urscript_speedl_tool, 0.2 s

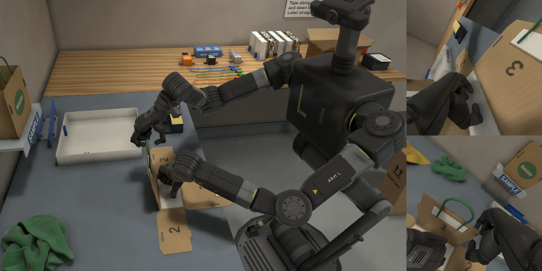R -142 652 847, 7 100 1, -98 7 -20, 16, tips 16 24 107, 17 66 107, 6 43 74, -10 40 66, -22 39 60. L -71 800 798, -25 97 -6, 22 0 -98, 15, tips 16 -26 105, 18 -67 105, 6 -44 73, -10 -40 65, -22 -39 58. Base. Camera 799, 3 58 82, 100 -5 0

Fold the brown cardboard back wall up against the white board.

speedl(in_tool([0.010, -0.075, -0.005, 0.00, 0.00, 0.00]), a=5) # right
rq_move(210) # right
set_thumb([0.000, 0.000, 0.000]) # right
set_index([-0.001, 0.009, 0.005]) # right
set_middle([0.000, 0.000, 0.000]) # right
set_ring([0.000, 0.000, 0.000]) # right
set_little([0.000, 0.000, 0.000]) # right
speedl(in_tool([0.000, 0.000, 0.000, 0.00, 0.00, 0.00]), a=5) # left
rq_move(211) # left
set_thumb([0.000, 0.000, 0.000]) # left
set_index([0.000, 0.000, 0.000]) # left
set_middle([0.000, 0.000, 0.000]) # left
set_ring([0.000, 0.000, 0.000]) # left
set_little([0.000, 0.000, 0.000]) # left
set_base([0.000, 0.000, 0.00])
